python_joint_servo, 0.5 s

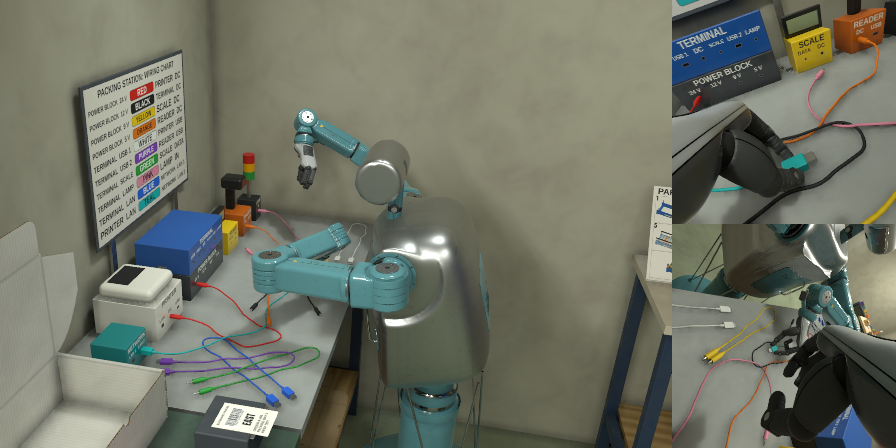R joints 121 67 -75 74 -49 114 82, 491 -397 198, 23 12 -96, -50 87 -1, 12, tips 18 28 107, 17 66 108, 7 44 74. L joints 102 -5 -94 114 40 -96 132, 430 -148 16, 8 -40 -91, -99 -13 -3, 5, tips 16 -32 125, 16 -60 126, 7 -44 65. Torso joints 144. Base. Camera -11 1639 974, 17 -90 -40, -98 -20 4
right.servo_j([2.105, 1.163, -1.306, 1.288, -0.859, 1.981, 1.426])
right.gripper.move(0.012)
right.move_thumb(0.018, 0.028, 0.107)
right.move_index(0.017, 0.066, 0.108)
right.move_middle(0.007, 0.044, 0.074)
left.servo_j([1.779, -0.082, -1.635, 1.997, 0.693, -1.670, 2.312])
left.gripper.move(0.005)
left.move_thumb(0.016, -0.032, 0.125)
left.move_index(0.016, -0.060, 0.126)
left.move_middle(0.007, -0.044, 0.065)
torso.move(0.144)
base.move(0.000, 0.000, 0.000)

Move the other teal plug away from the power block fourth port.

right.gripper.move(0.013)
right.move_index(0.017, 0.067, 0.107)
left.servo_j([1.787, -0.086, -1.626, 2.000, 0.695, -1.680, 2.310])
left.gripper.move(0.007)
left.move_thumb(0.016, -0.031, 0.125)
left.move_index(0.016, -0.062, 0.126)
left.move_middle(0.007, -0.044, 0.064)
